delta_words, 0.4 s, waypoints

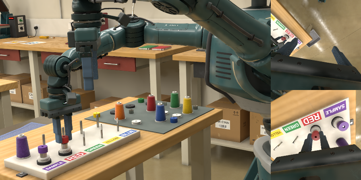R -227 409 1232, 0 100 0, -72 0 -69, 23. L -111 199 1013, 0 100 0, 0 0 -100, 110. Base. Camera 479, -1 22 98, 100 5 0

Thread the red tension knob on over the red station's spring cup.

R right 1 down 3 away 1 cw 55 close 23 L right 0 tipaway 0 B500500500
